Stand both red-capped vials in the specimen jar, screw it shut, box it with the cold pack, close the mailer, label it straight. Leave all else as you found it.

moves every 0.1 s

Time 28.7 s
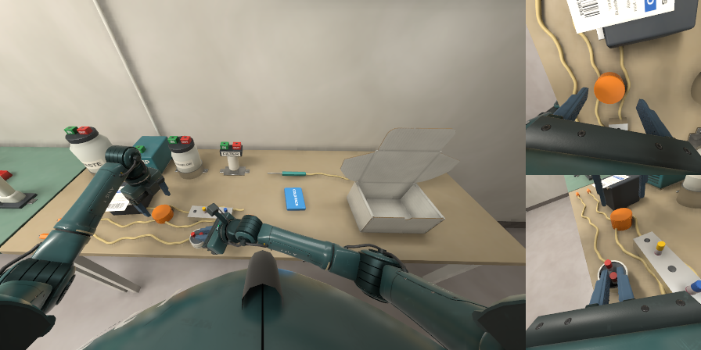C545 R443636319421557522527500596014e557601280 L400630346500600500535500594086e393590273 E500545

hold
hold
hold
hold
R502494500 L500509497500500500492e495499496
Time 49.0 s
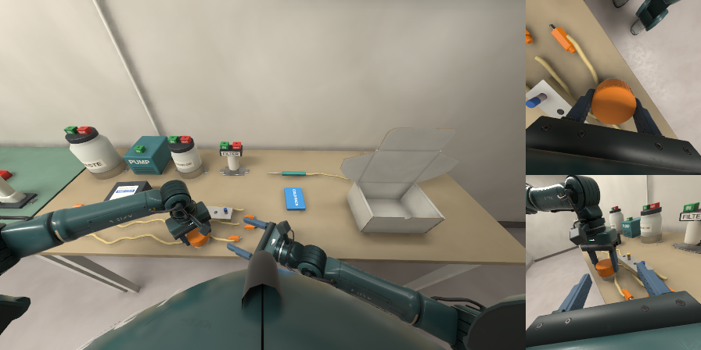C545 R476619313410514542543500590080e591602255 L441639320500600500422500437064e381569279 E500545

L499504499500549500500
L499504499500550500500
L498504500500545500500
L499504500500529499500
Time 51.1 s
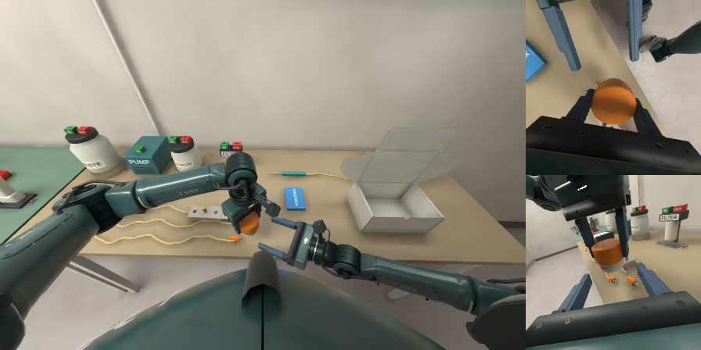C545 R497619313411514542543500590080e610585259 L485617320500600501428501430064e413572302 E500545

hold
hold
hold
hold
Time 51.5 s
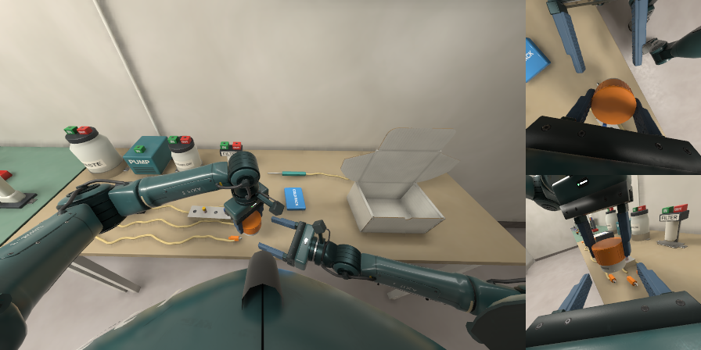C545 R498619313411514542543500590080e610585259 L485617320500600501429501430064e413572302 E500545

R491502504
R481503508500500500492
R475504511 L500500500500499500500
R474504511
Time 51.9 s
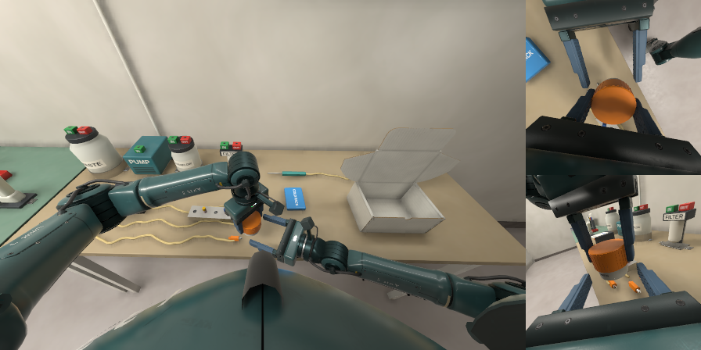C545 R490621317410514542543500590080e605590261 L485617320500600501430501429064e413572302 E500545

R478504510 L500500500
R484503508
R491501504
hold
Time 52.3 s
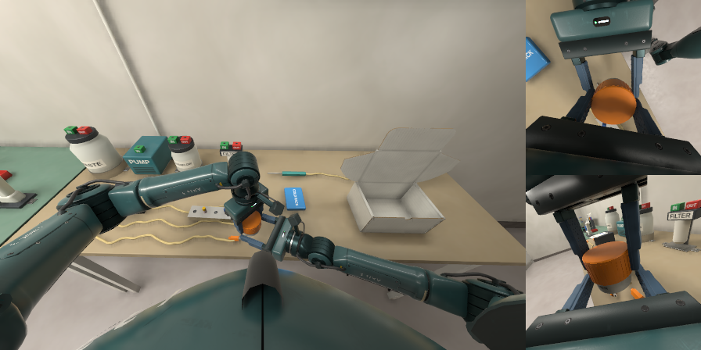C545 R484621319410514542543500590072e598594264 L485617320500600501430501429064e413572302 E500545

hold
hold
R500500500500500500475
hold
hold
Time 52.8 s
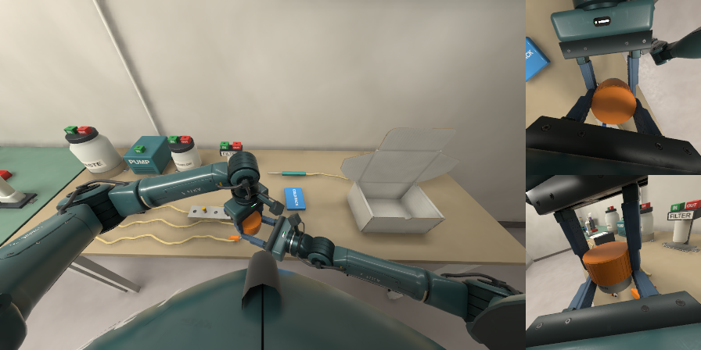C545 R484621319411514542543500590056e598594263 L485617320500600501430501429064e413572302 E500545

hold
hold
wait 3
L500500500500505500500
L500500500500510500500
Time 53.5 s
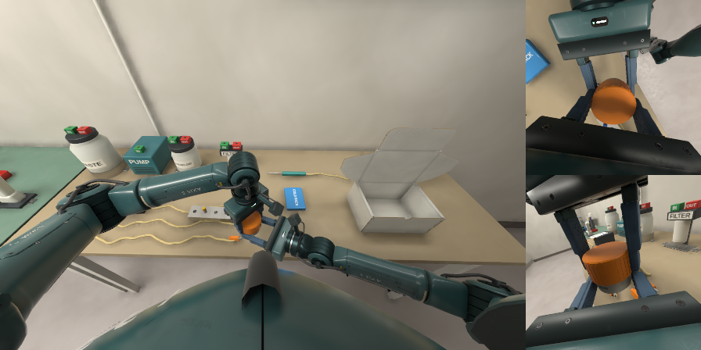C545 R484621319411514543543500590055e598595263 L485617320500600501427501432064e413572302 E500545

L500500500500512500500
R500500500 L500500500500513500500
L500500500500513500500
L500500500500513500500
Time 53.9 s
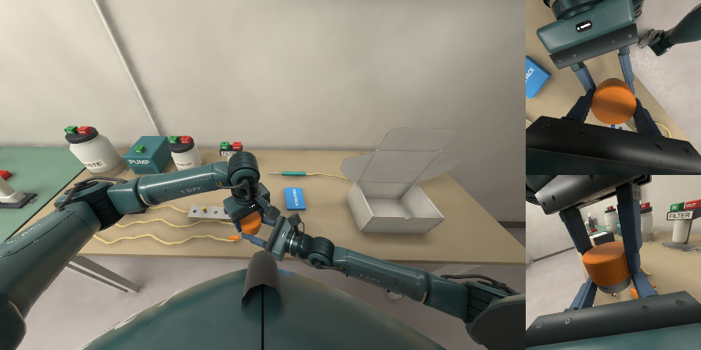C545 R484621320411514543543500590055e598595263 L485617320500600501416501446064e413570302 E500545

L500500500500513500500
L500499500499512500500
L500499499499509500500
L500500499500506500500
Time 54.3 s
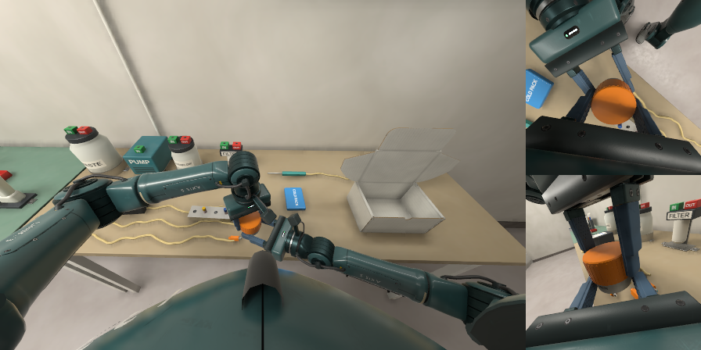C545 R484621320411514543543500590055e598595262 L485617320500600501409501458064e413569303 E500545

L500500499500506500500
L500500500499505500500
L500499500499505500500
L500499499500505500500
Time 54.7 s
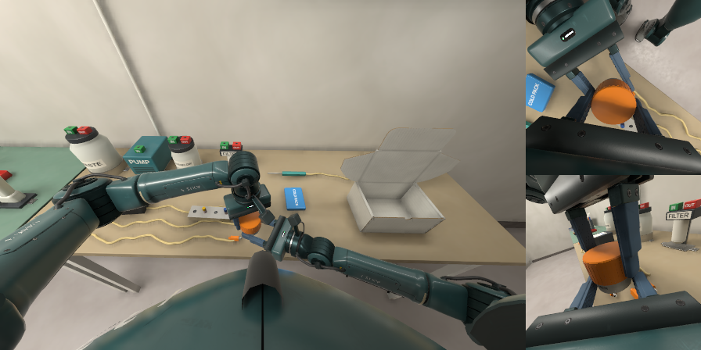C545 R484621320411514544544500590055e597595262 L486617320501600501407501463064e413569303 E500545

L500500499500506500500
R500500500500500500500 L500500500500500500500
hold
hold
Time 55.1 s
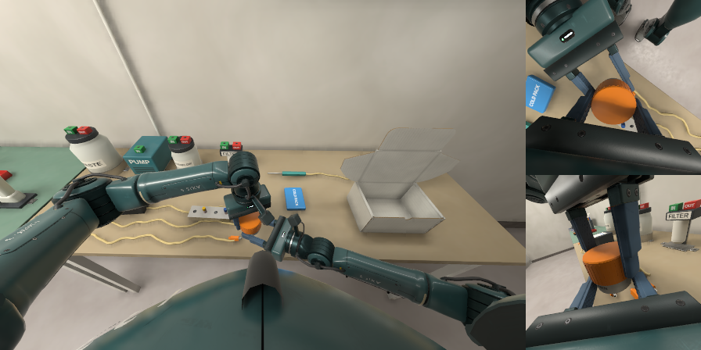C545 R484621320411514544544500590055e597596262 L486617320501600501407501464064e413569303 E500545

L500499501500499500500
hold
R500500500500500500521 L500500500
L500500500
L500500500500499500500
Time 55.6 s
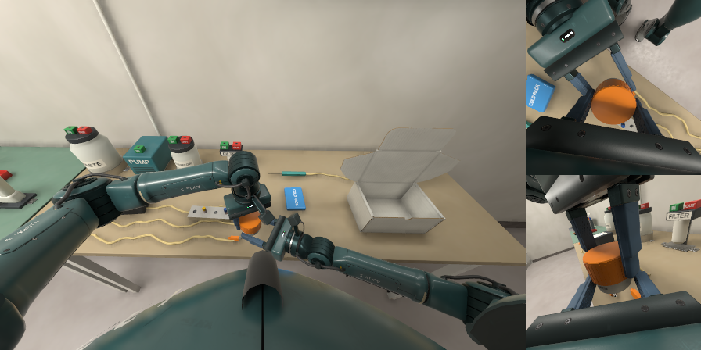C545 R484621320411514543544500590066e598595262 L486617320501600501407501463064e413568303 E500545

hold
hold
hold
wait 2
R512500495497500495500
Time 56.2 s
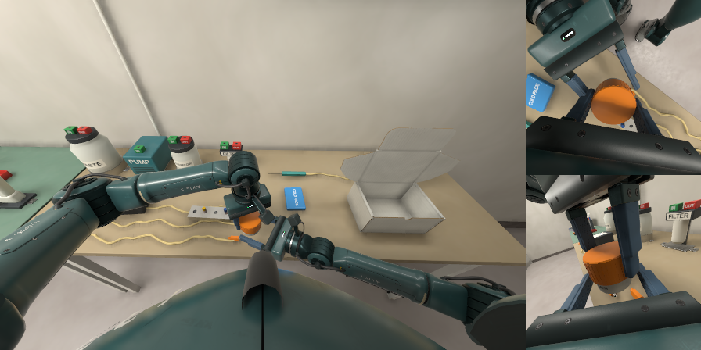C545 R484621320411514543544500590076e597595262 L486617320501600501407501462064e413569303 E500545

R524501490495500488524
R535502488495496481500
R538503492497491477500
R529503503502486479500e525453535
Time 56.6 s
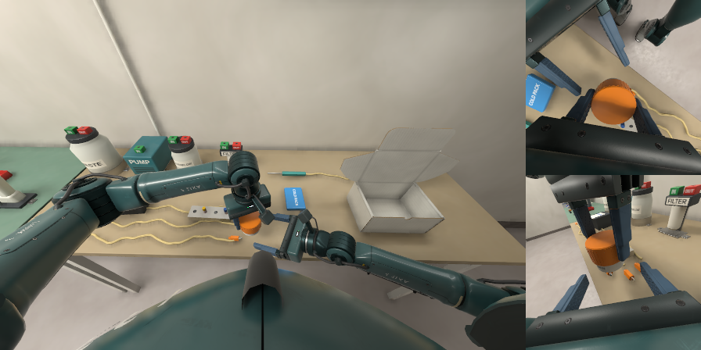C545 R497622316415538537538495592096e608586261 L486617320501600501407501463064e413569303 E500545

R517504513506482483500e511455545
R512505520509478484500e500461544
R513505524511475483500
R513504524511473483500
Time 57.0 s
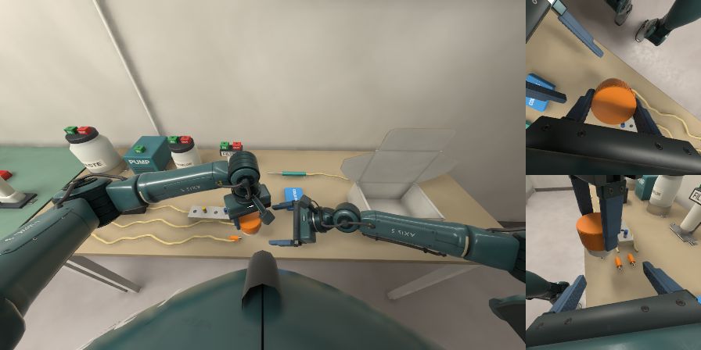C545 R503624323419556517506478597100e610571277 L486617320501600501407501463064e413569303 E500545

R514504525512472482500
R514504525512472482500
R515505526512472481500
R516505526511473481500
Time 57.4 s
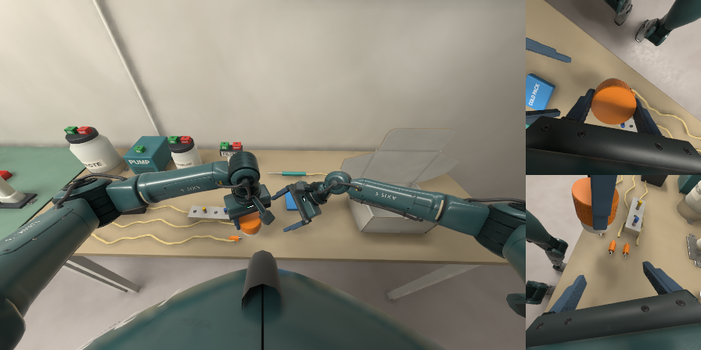C545 R509626333433574498460467585100e602567288 L486617320501600501407501463064e413569303 E500545

R517505527512472481500
R517505528512472481500
R517506528512472481500
R517505528512473482500
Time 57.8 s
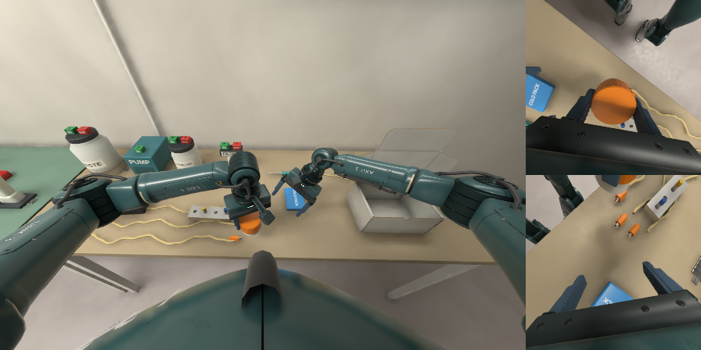C545 R517629345458590489422470555100e591562299 L486617320501600501407501463064e413569303 E500545

R517504529512473482500
R517503529512473482500
R517503529511474482500
R514502525510478485500
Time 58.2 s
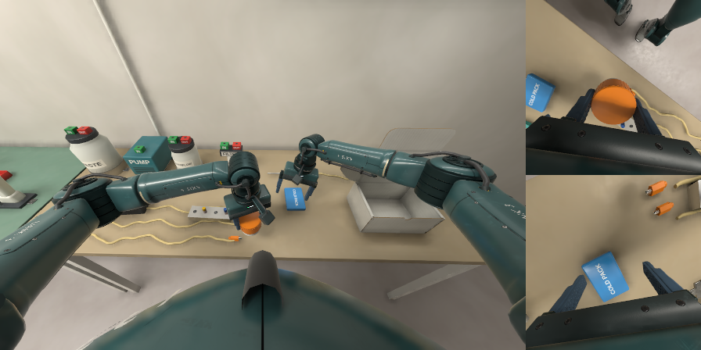C545 R524630357486599494402487517100e580557306 L486617320501600501407501463064e413569303 E500545

R510501519508483489500
R507501512505489493500
R503501505
hold
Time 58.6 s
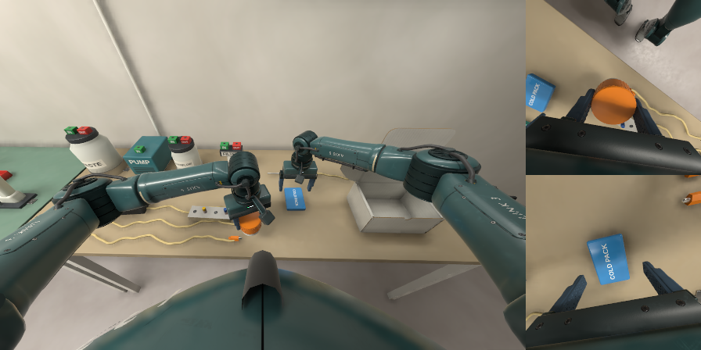C545 R527631363498600500400498498100e576555308 L486617320501600501407501463064e413569303 E500545

hold
R500500500
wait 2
R502509499500501499500
R504519497500501498490
